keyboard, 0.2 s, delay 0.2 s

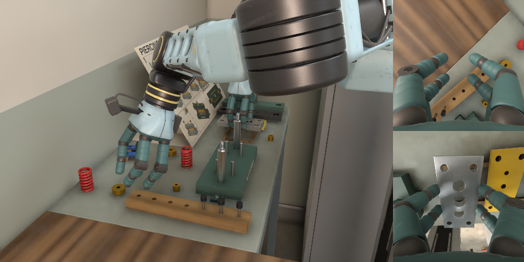R 122 397 982, 0 100 0, 36 0 93, 51, tips 19 -33 130, 19 34 131, -19 34 131, -19 -33 131. L -112 339 581, -36 91 -19, -47 0 88, 29, tips 19 23 131, 19 -23 131, -19 -23 131, -19 23 131. Base. Camera 1273, 0 40 92, 100 1 0

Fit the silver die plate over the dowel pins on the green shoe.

R> d2 r44 s38 e14 x15
